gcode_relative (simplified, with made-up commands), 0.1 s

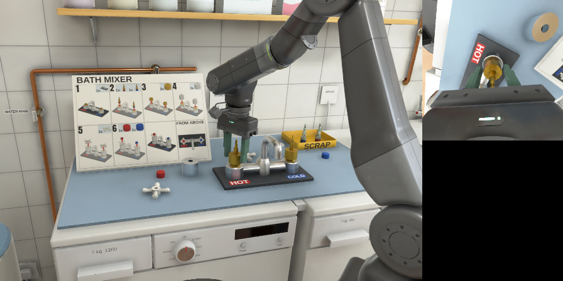R 533 -181 86, 0 0 -100, 99 -13 0, 50. Base. Camera 71 589 471, 54 -76 -36, -81 -59 3

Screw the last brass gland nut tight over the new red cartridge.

G91 G1 X0.0 Y0.0 Z0.0 A0.0 B0.0 C11.7 S49.9
